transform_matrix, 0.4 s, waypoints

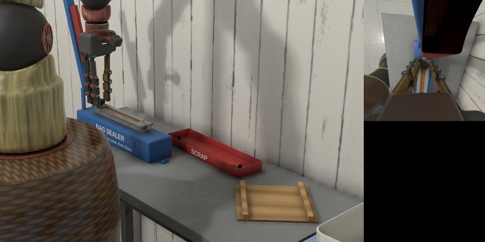R 393 434 110, 0 0 -100, 97 25 0, 34. Camera -273 -989 576, 52 79 -33, 84 -55 0
matrix: -0.249 0.969 0.001 0.393 0.969 0.249 0.000 0.434 0.000 0.001 -1.000 0.110; gripper: 0.034

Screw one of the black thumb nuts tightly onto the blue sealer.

matrix: -0.905 0.424 -0.001 0.392 0.424 0.905 -0.002 0.434 0.000 -0.002 -1.000 0.111; gripper: 0.021
